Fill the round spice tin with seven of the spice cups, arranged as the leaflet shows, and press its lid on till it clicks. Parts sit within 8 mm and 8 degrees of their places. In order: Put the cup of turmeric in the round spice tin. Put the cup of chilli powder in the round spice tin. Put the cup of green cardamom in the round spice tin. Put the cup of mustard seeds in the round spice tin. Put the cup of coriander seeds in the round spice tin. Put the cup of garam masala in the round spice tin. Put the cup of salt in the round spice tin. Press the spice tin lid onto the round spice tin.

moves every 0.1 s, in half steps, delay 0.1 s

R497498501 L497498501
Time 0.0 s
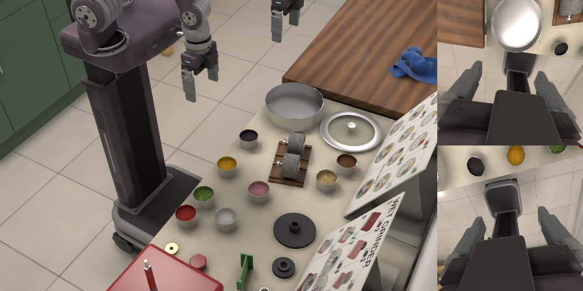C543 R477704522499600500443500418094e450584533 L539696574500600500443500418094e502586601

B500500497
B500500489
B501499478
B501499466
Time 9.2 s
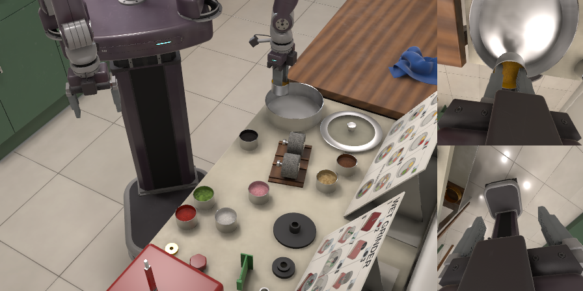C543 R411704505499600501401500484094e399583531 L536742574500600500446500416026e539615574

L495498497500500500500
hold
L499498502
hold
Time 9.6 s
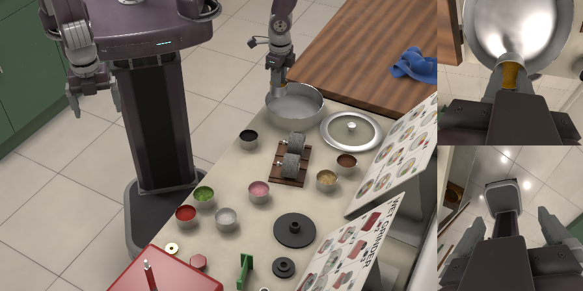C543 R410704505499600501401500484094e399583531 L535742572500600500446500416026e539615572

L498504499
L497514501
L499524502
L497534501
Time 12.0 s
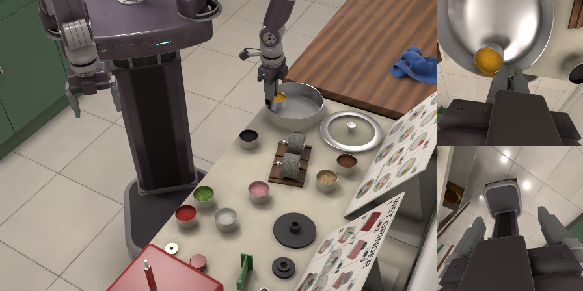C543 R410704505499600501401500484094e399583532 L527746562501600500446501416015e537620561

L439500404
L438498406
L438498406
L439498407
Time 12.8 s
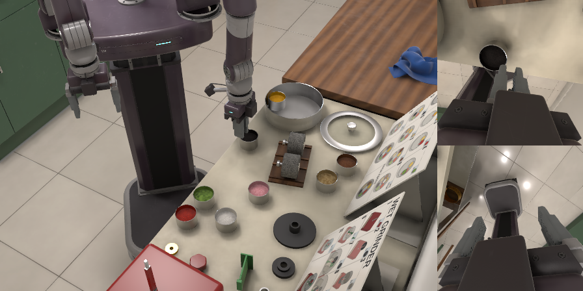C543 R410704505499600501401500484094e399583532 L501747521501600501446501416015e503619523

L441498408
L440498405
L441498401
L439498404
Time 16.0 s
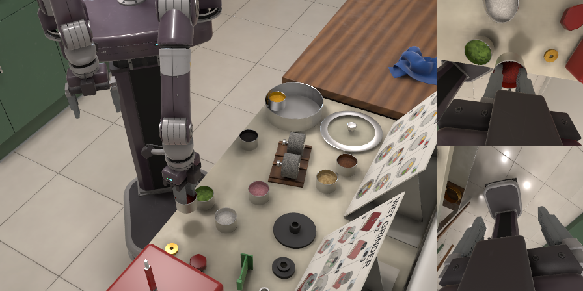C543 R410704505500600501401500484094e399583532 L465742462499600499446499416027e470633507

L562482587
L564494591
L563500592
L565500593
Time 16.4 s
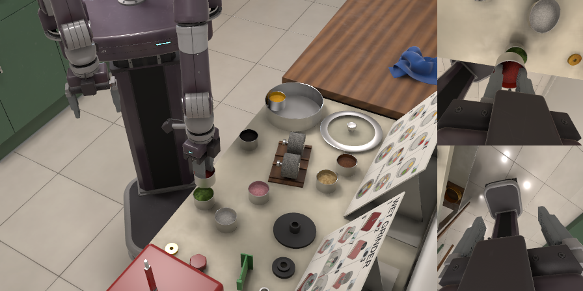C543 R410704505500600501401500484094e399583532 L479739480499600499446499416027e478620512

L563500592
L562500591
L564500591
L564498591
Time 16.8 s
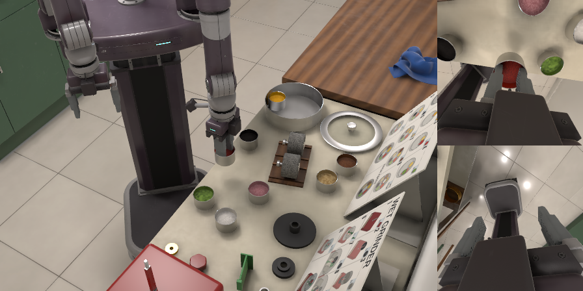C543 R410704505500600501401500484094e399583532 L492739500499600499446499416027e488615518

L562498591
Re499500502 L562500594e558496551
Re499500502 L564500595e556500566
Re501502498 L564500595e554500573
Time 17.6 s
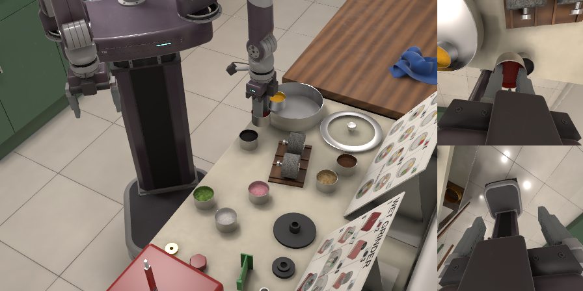C543 R410704505500600501401500484094e399583531 L520739538500600500446499416027e511613544

L563498597e549500574
Re500500500 L561498596e545500572
L563498597
L562500594
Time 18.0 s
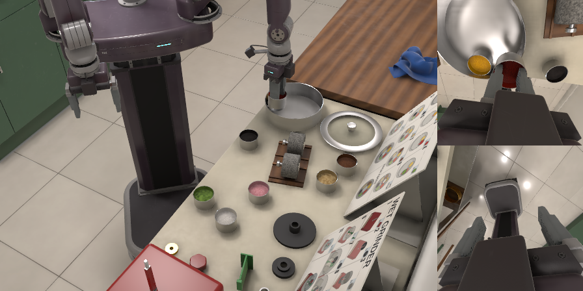C543 R410704505500600501401500484094e399583532 L533739557499600499446498416027e520613562

L561502593
L554504584
L541512567
L529516545
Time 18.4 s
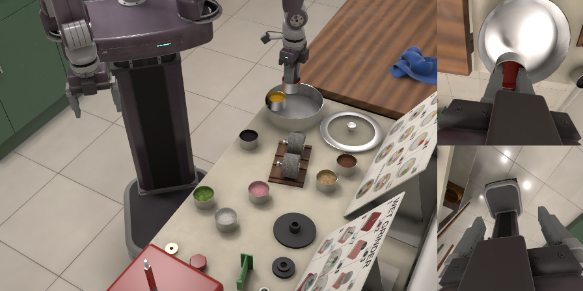C543 R411704505500600501401500484094e399583531 L546740574499600499446498416027e527615576

L516512524
hold
L499498502
L497498501501500498500
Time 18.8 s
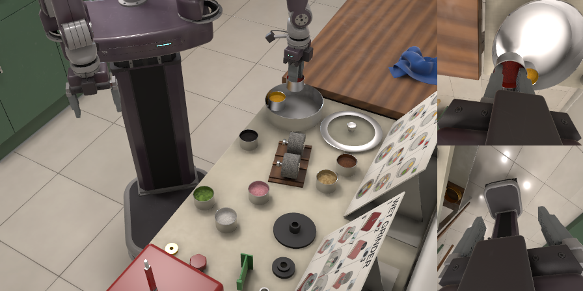C543 R411704505499600501401500484094e399583531 L549742578499600500446499416027e530618580

hold
L499498502
L499498502
L498504499
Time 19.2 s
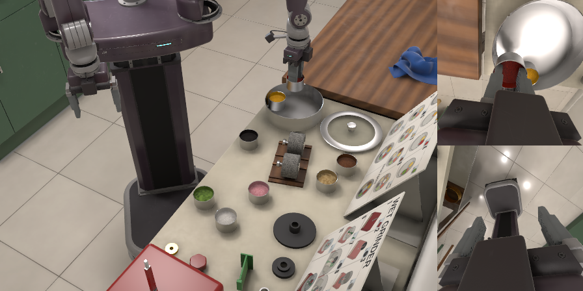C543 R411704505499600501401500484094e399583531 L549742578500600500446500416027e530618580

L498512496
L497524498
L496534500
L496540502
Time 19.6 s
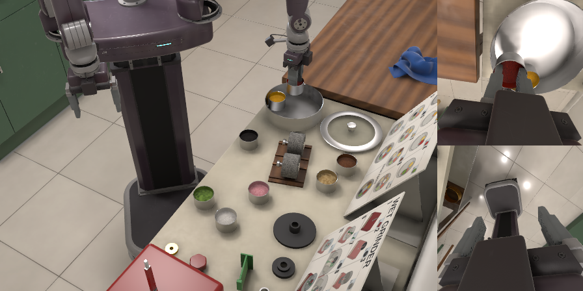C543 R410704505500600501401500484094e399583531 L549747578499600500446500416027e532620579

L494542506
L493534508
Re501500498 L493524508e497526505
L494516506e493518503
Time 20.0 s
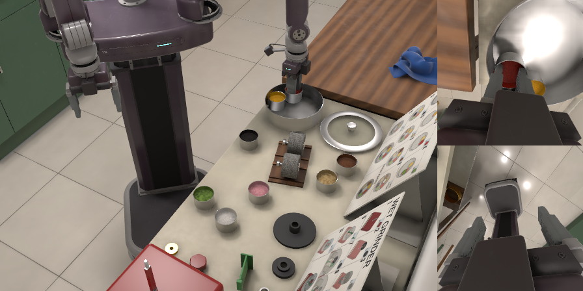C543 R411704505499600501401500484094e399583531 L548755579499600500446500416027e535628580

Re500502500 L496508502e493512500
hold
hold
hold
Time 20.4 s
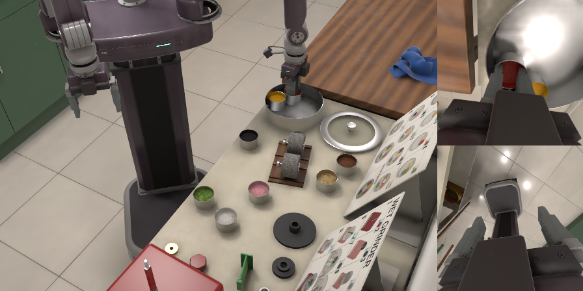C543 R410704505500600501401500484094e399583531 L548757579500600500446500416027e534631580

L499502502500500500490
L499502502500500500490
hold
hold
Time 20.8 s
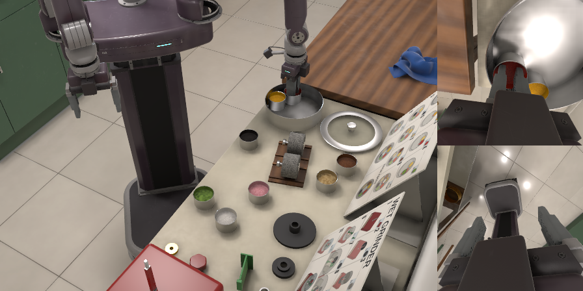C543 R411704505499600501401500484094e399583531 L548757580499600500446500416017e534632581

L497484501
L497460501
L486450484500500500497
L468452457
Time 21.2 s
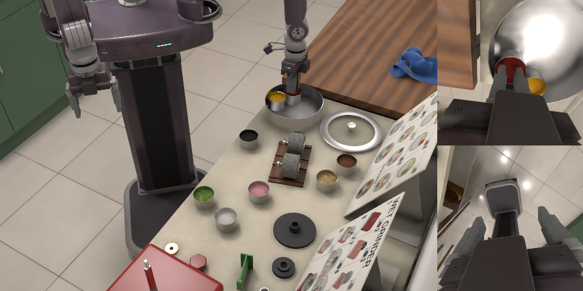C543 R411704505499600501401500484094e399583531 L548752579500600500446500416014e532628581

L453466431
L442484418e464484436
Re500502500 L438496413e452496436
Re501500498 L436500412e442502437
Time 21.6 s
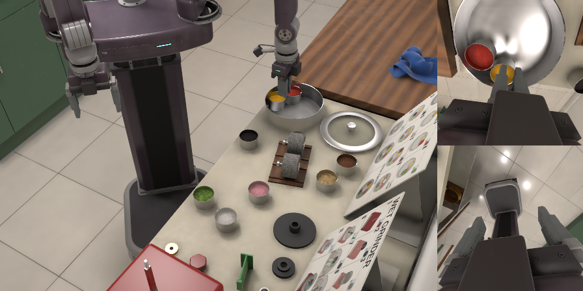C543 R410704505499600501401500484094e399583532 L537747565500600500446500416014e526621570

L436500412e445502436
L436500412e452502436
L436498412e452502436
L435498411e449502438
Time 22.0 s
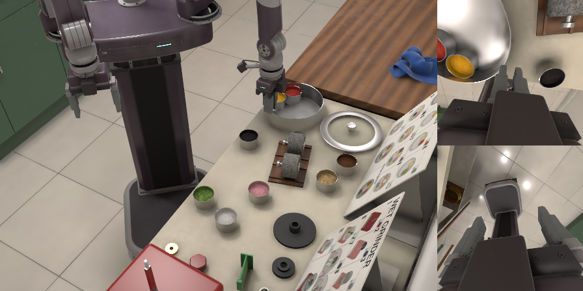C543 R410704505499600501401500484094e399583532 L524747546500600501446501416014e515621556

L437500410e448502440
L437500410e447504444
L435498414e447506452
Re500502500 L434498413e445508455
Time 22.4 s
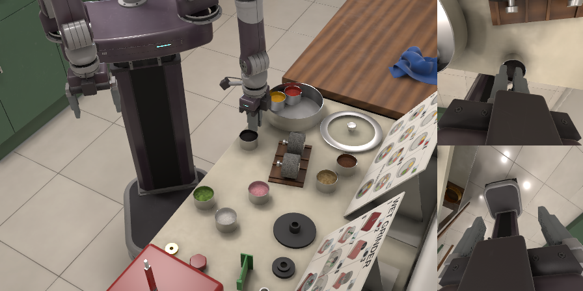C543 R410704505499600501401500484094e399583532 L512747527500600501446501416014e504622543

L435498414e452508452
L436498412e455510451
Re501502498 L437500415e454516460
L437500415
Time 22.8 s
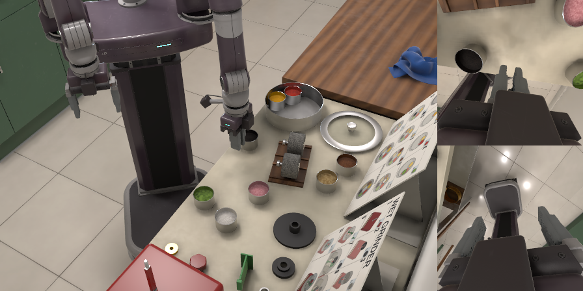C543 R410704505499600501401500484094e399583532 L498747509500600501446501416014e493623532

L437498415
L435498414
L437498415
L441498420
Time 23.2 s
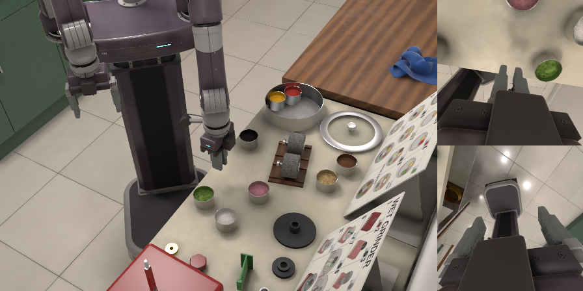C543 R410704505499600501401500484094e399583532 L485747490500600501446501416014e484628524

L449498429
L459498445
L472500465
L486500484
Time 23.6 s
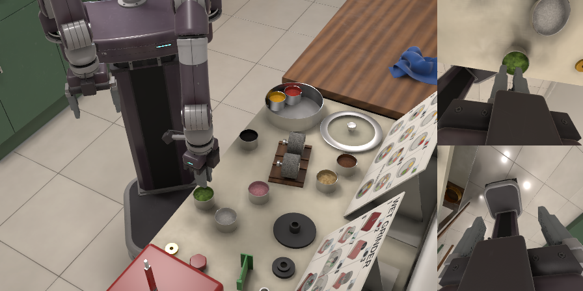C543 R410704505500600501401500484094e399583532 L475747476500600501446500416014e477633518

L497498498
hold
hold
L502518501
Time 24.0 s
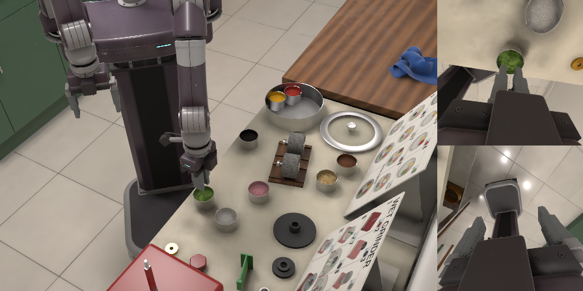C543 R410704505500600501401500484094e399583532 L474747475500600500446500416014e476634517

L502536501
L502540501
L502538501
L501528503
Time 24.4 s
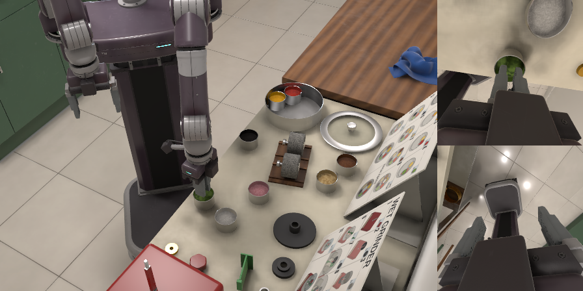C543 R410704505500600501401500484094e399583532 L475755475499600500446500416014e476639516

L499518502498500499515
L499508502
hold
hold
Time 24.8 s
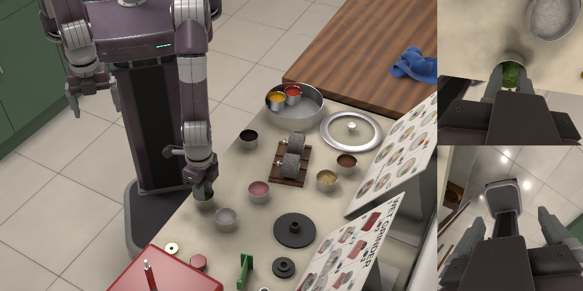C543 R410704505500600501401500484094e399583532 L475758475500600500446500416027e476643515

L501498503
L500478504
L500452504
L503424507
L511416516
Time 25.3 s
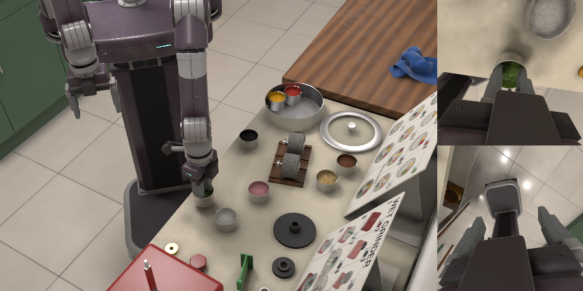C543 R410704505500600501401500484094e399583532 L475753475500600500446500416027e476639516

L534430537
L556458562
L566480575
L571492580
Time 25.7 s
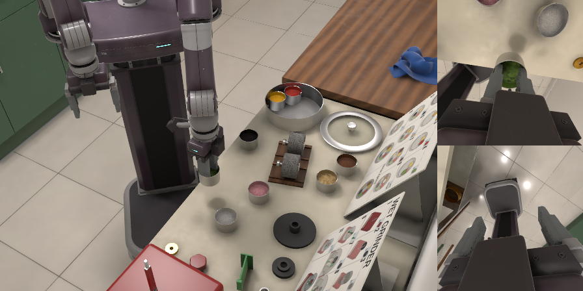C543 R410704505500600501401500484094e399583532 L481740482500600499446499416027e481625523

L571498580
L569500579
L570500582
L570498582
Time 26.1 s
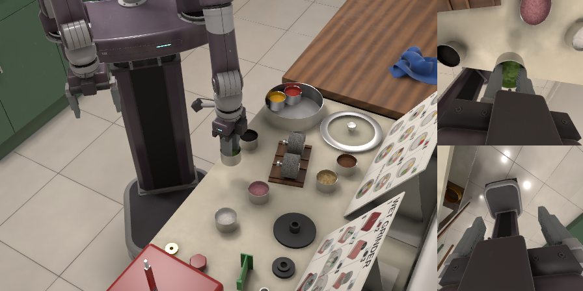C543 R410704505500600501401500484094e399583532 L496739499499600499446499416027e490619530

L572498581e546490544
L571500580
L570500582
L570498582
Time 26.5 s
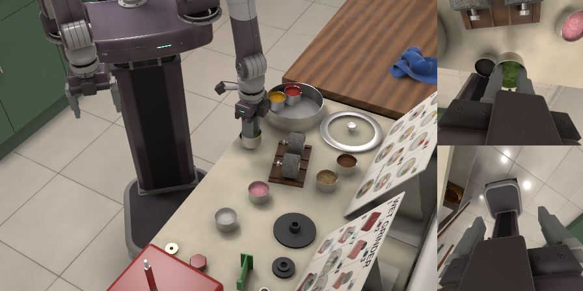C543 R410704505500600501401500484094e399584532 L512739516499600499446499416027e500617540

L570498582
L571498583
L570498582
L570498582
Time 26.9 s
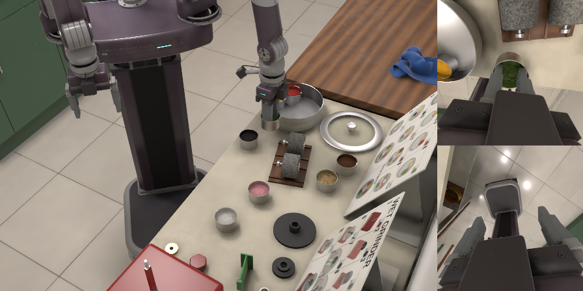C543 R410704505500600501401500484094e399584532 L526739532499600499446499416027e511616550

L570498582
L570498582
L570498582
L567498583
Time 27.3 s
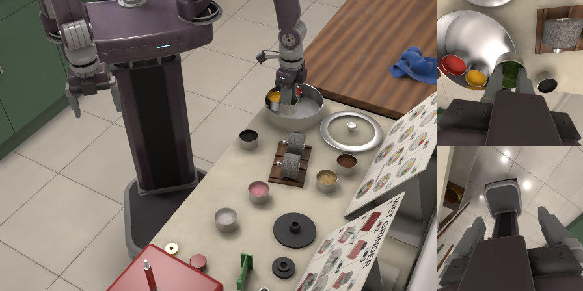C543 R410704505500600501401500484094e399584532 L542739549499600499446499416027e520616561

L565498577
L560504571
L546512556
L528516538
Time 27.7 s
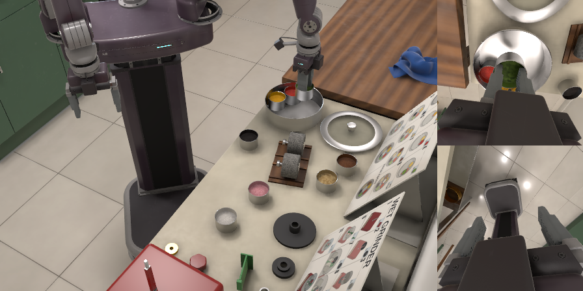C543 R411704505500600501401500484094e399584532 L556740565499600499446499416027e528619572

L514510520
hold
hold
hold
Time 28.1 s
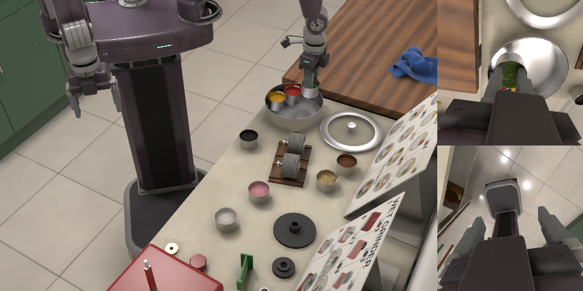C543 R411704505499600501401500484094e399584532 L560742569500600499446499416027e531621575

hold
L502504501
L502512501
L499522502
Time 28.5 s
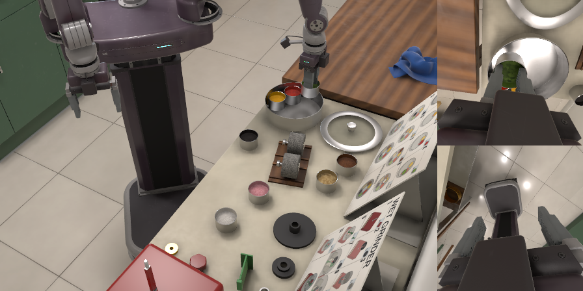C543 R410704505499600501401500484094e399584532 L560743569500600500446500416027e531622574

L496532502
L498540503
L500542507
Re501500498 L502534508e505534503
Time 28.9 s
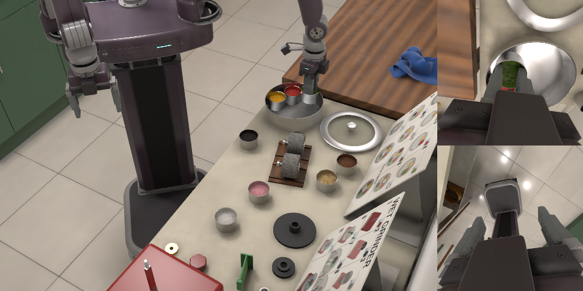C543 R411704505500600501401500484094e399584532 L560750570500600500446500416027e534628574

L500526507
L499516506
L500508504
hold
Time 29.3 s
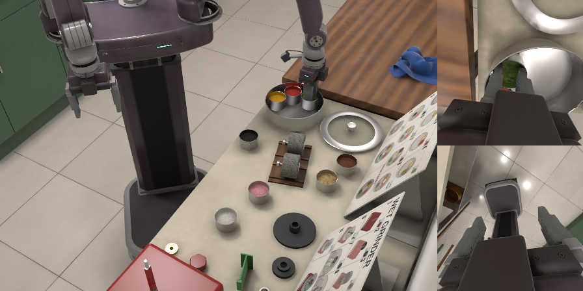C543 R410704505500600501401500484094e399584532 L560756571500600500446500416027e535634575

L500500500
hold
hold
L500500500501500498490
L500500500501500498490
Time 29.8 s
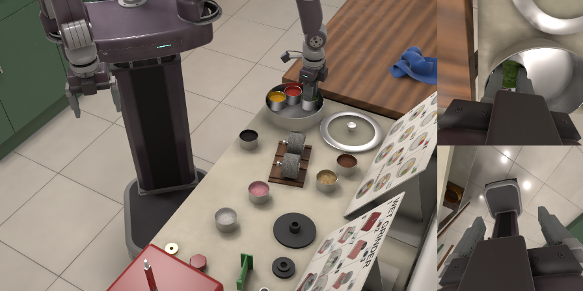C543 R410704505500600501401500484094e399584532 L560757571500600500446500416027e536634575

hold
L497498501500500500497
L496484502
L496464502
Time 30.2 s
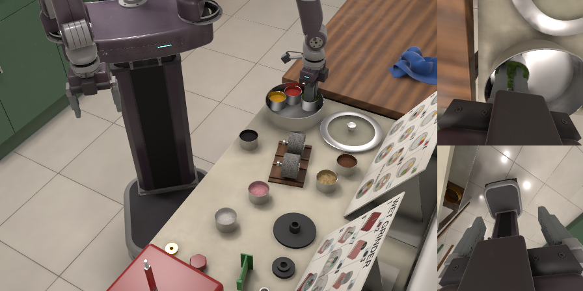C543 R411704505499600501401500484094e399584532 L561757571500600500446500416014e536634575

L485452491
L463452473
L441464455
L429482443
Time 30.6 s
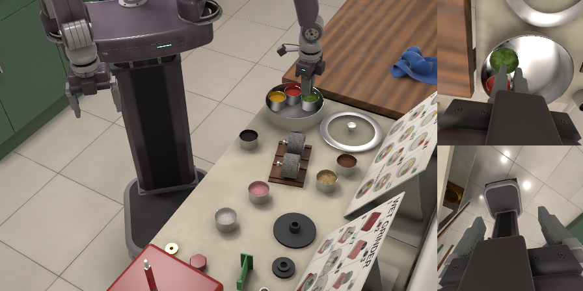C543 R410704505499600501401500484094e399584532 L556747567501600500446500416014e531626573

L420496440
L418502439
L418502439
L418500439
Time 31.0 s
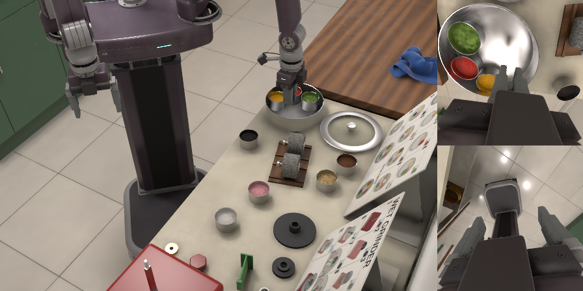C543 R410704505499600501401500484094e399584532 L540747555501600501446501416014e523622564

L419500437
L416502437
L418502439
Re501500498 L420500442e440504464
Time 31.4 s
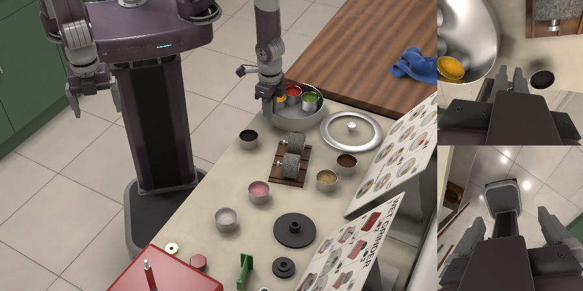C543 R410704505499600501401500484094e399584532 L523747541501600501446501416014e514621552

Re502500497 L432500450e444504473
L444500461
L463500475
L481500489
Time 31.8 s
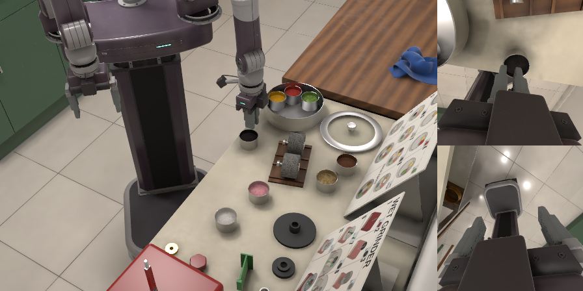C543 R410704505499600501401500484094e399583532 L510747532501600501446501416014e502622546

hold
hold
hold
hold
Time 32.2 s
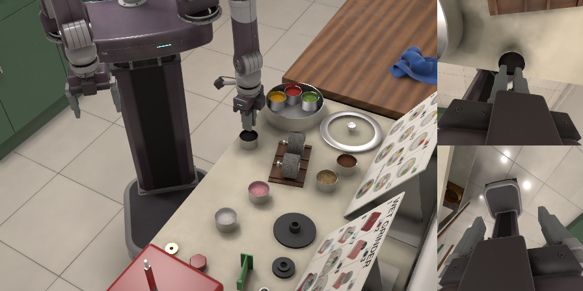C543 R410704505499600501401500484094e399583532 L509747531500600500446500416014e501622544

L496516500
L494534499
L496542500
L498538499
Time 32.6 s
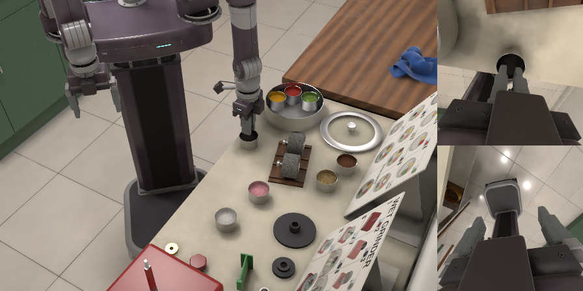C543 R410704505500600501401500484094e399583532 L508752531500600500446500416014e502625543

L500528500
L499518502498502499515
L498508503
hold
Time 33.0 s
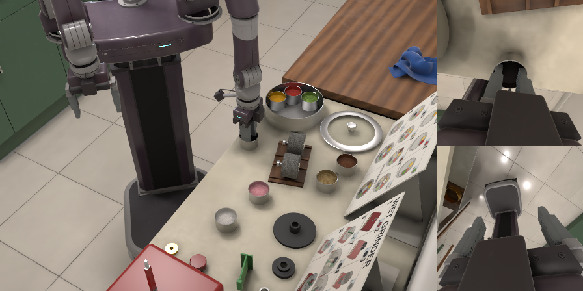C543 R410704505500600501401500484094e399583532 L508758530500600500446500416027e503631541

hold
L499498502
L499480502
L499454502
L502430504
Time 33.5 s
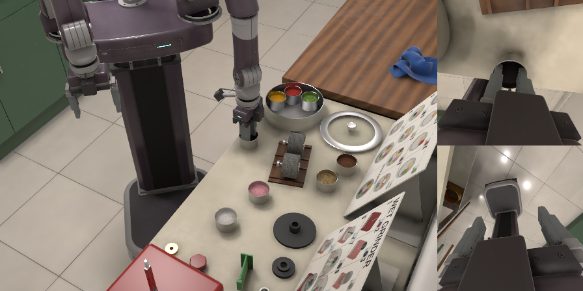C543 R410704505499600501401500484094e399583532 L508756530500600500445500416027e502630541

L510420511
L536432522
L565452535
L582476543
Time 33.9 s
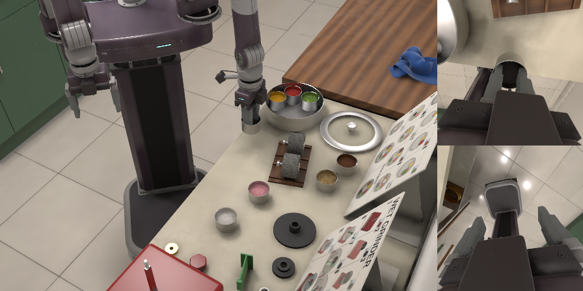C543 R410704505500600501401500484094e399583532 L512741533501600499445500416027e502617548

L588492548
Re501500498 L589496550e546508540
L588496548
L588496551
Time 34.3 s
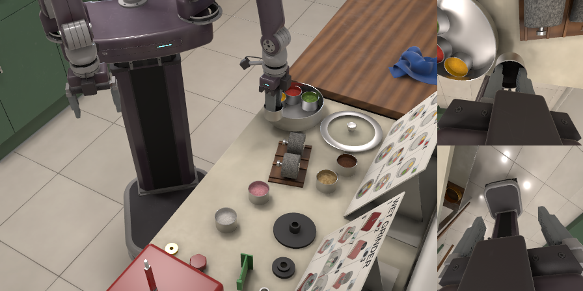C543 R411704505500600501401500484094e399583531 L530739541499600499445499416027e512615556

L588498551
L584500546
L576504541
L556512532
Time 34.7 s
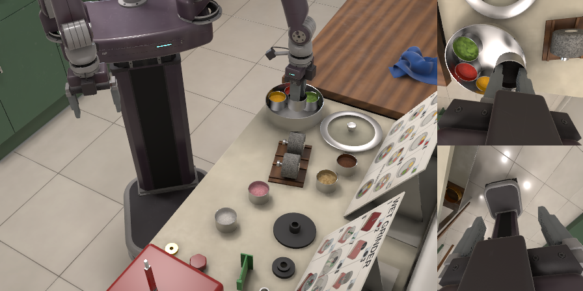C543 R410704505500600501401500484094e399583531 L549739551499600499445499416027e522618564

L538516523
L519510514
hold
hold
